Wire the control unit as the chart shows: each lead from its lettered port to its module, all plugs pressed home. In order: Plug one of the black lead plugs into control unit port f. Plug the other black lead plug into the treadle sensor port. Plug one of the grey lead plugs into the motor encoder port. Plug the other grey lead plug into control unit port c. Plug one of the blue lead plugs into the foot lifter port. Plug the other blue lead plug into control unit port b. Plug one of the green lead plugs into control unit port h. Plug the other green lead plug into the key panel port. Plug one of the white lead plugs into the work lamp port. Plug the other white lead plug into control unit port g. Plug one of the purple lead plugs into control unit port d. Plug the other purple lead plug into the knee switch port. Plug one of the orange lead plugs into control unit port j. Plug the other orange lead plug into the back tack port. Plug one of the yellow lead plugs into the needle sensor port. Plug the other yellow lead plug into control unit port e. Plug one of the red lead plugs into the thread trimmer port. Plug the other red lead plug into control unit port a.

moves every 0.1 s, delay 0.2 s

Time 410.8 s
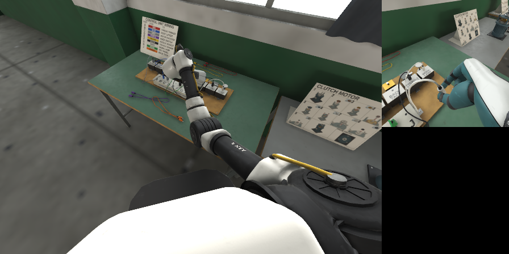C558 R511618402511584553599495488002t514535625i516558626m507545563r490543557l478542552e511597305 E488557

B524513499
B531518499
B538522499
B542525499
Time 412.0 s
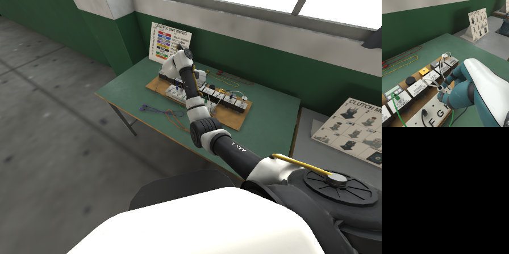C558 R511618401511584553599495488002t514535625i516559626m507545563r490543557l478542552e512597304 E488557

B507504499
hold
hold
hold
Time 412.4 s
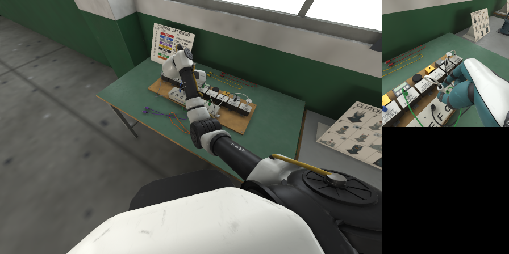C558 R511618401511584553599495488002t515535624i516559626m507545563r490543557l478542552e512598305 E488557

hold
hold
hold
hold
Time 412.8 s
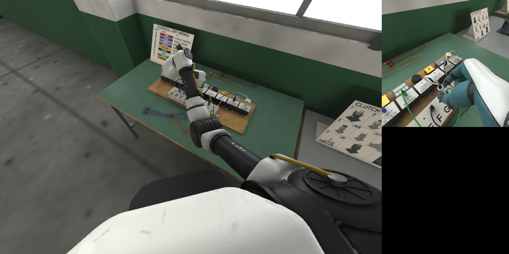C558 R511618402511584553599495488002t515535624i516559626m507545563r490543557l478542552e511597306 E488557

hold
Rt501508498i501490497
hold
R500503498501500500500
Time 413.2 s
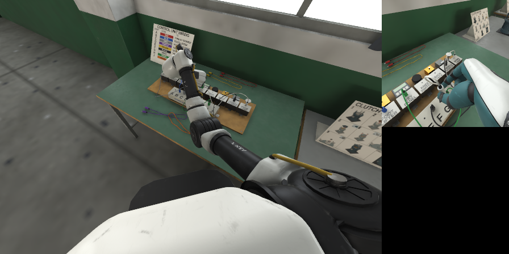C558 R511618402511584553599495488002t515535624i516559626m507545563r490543557l478542552e511597305 E488557

R503513496504502501500
R508527493507503503500
R511539490510503504500
R514545488512503504500
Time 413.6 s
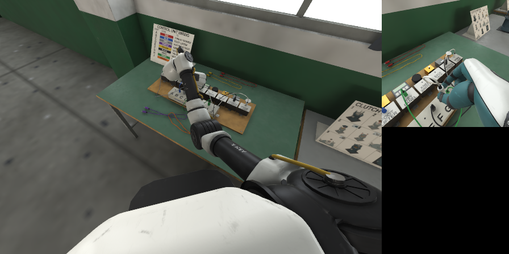C558 R513625401510581558599498485002t515535625i516559626m507545563r490543557l478542552e513601303 E488557

R515548486512504503500
R515547487510504502500
R510543490507503501500
R505535494504502501500
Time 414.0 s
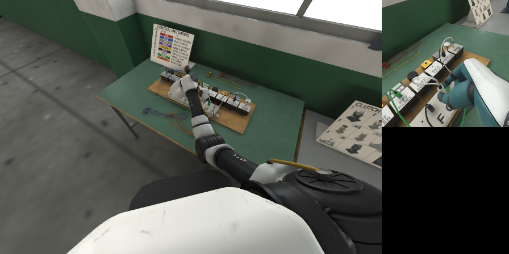C558 R518642397510572568598504481002t515535625i516559626m507545563r490543557l478542552e517612293 E488557

R501526496t500510497
R500518497t501510497
hold
hold
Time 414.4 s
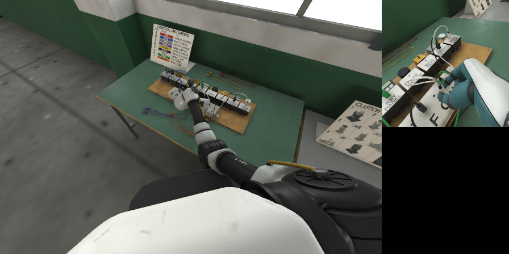C558 R520655395511570571598506479002t514535625i516559626m507545563r490543557l478542552e519613291 E488557

hold
hold
R501500505
R502501511500500499500
R502502515501500498500
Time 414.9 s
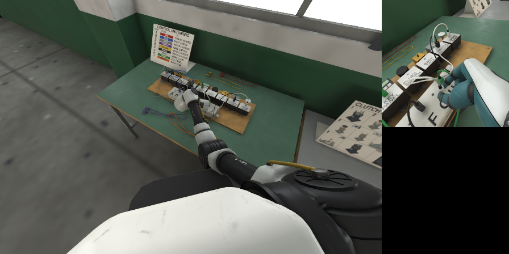C558 R520655395511570571598506479002t515535625i516559626m507545563r490543557l478542552e519613292 E488557

R502502515
R501503512501500499500
R501502509
R500502505
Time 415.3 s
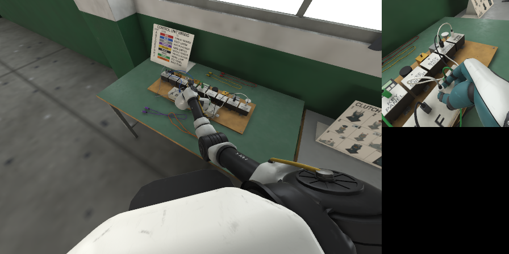C558 R521657401512569571598504479002t515535625i516559626m507545563r490543557l478542552e519607299 E488557

R501502503
R500502501
R500503499
R499502499
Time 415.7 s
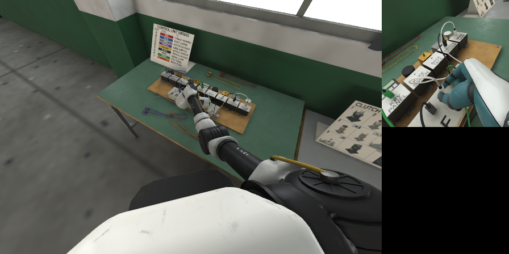C558 R521659404513569571598504479002t515535625i516559626m507545563r490543557l478542552e519604303 E488557

R499501499
R499500499
hold
Ri502489496
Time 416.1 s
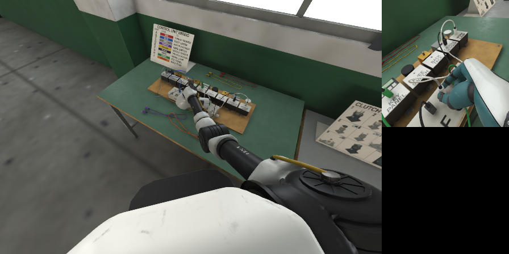C558 R521660404513569571598504479002t515535625i516559626m507545563r490543557l478542552e519603303 E488557

Rt501512497i502488496l501500500
R500500499t501513496i502486495
Rt501515495i502485495m500500499r500500499
Rt502517494i503483494l500500499
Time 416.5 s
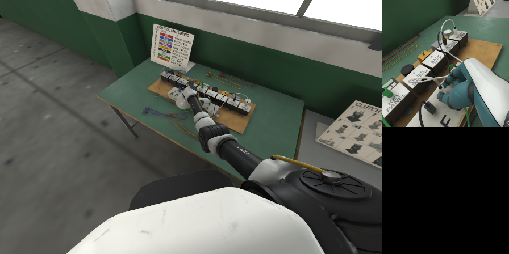C558 R521660404513569571598504479002t515535625i516558626m507545564r490543557l478542552e519603303 E488557

Rt502518493i503482493
hold
R499500499
R499501499
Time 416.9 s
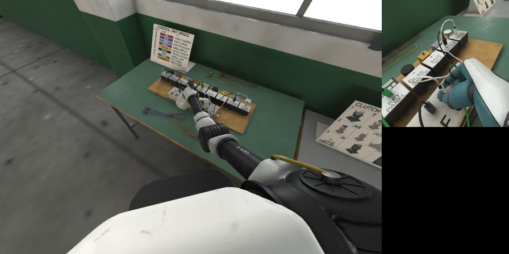C558 R521660404513569571598504479001t515536624i516558626m507545563r490543556l478542551e519603303 E488557

hold
hold
hold
hold
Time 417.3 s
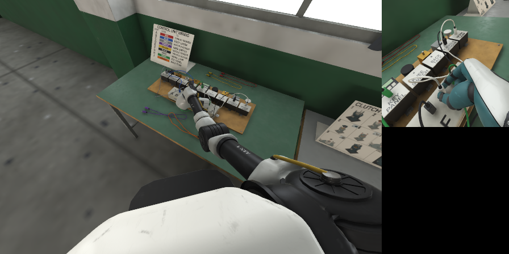C558 R521660404513569572598504479001t515536624i516558626m507545563r490543556l478542551e519603304 E488557

R499501498
hold
R499502498
R499503499
R499504499
R499505498
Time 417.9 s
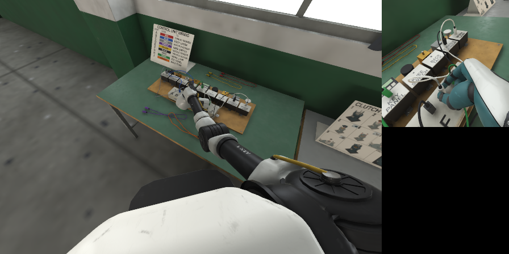C558 R521661404513569572598504479001t516536624i516558626m507545563r490543556l478542551e519603304 E488557

R499505498
R499505498
hold
hold
